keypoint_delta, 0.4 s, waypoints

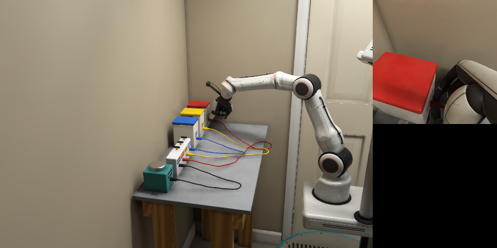R 105 733 1925, -50 87 -1, 32 19 93, 2, tips 20 50 155, 25 82 159, 9 64 89, -15 61 79, -31 60 72. Base. Camera 1624, -2 36 93, 100 4 0

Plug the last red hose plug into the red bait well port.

R540460480497498491503502509t503494500i499509498m500498513r500497511l501497509 B499500500
